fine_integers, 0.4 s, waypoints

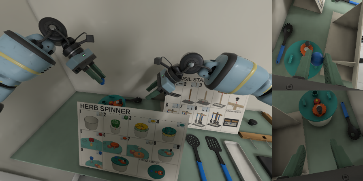R 533 -82 238, 13 62 -78, 98 -19 1, 49. L 564 135 309, -9 -56 -82, -99 16 0, 24. Base. Head -3 40. Camera 200 -4 538, 76 -4 -64, -5 -100 0
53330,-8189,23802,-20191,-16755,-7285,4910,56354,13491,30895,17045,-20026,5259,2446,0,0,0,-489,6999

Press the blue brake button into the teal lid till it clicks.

51019,-14484,26802,-20740,-16269,-7269,4910,58498,16389,22895,16742,-20249,5131,0,-4,-26,6,-494,7001
